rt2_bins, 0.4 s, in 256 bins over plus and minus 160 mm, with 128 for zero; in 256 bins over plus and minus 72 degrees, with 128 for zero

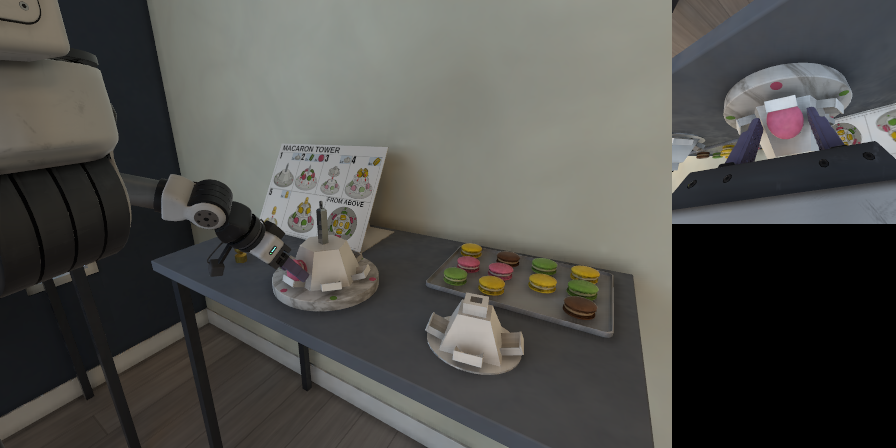R 648 31 912, 57 -30 -76, 46 89 0, 62. Base. Camera 104 -311 1225, 87 38 -32, 39 -92 -5

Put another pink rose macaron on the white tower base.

0 114 130 173 123 132 134 112 128 128 128
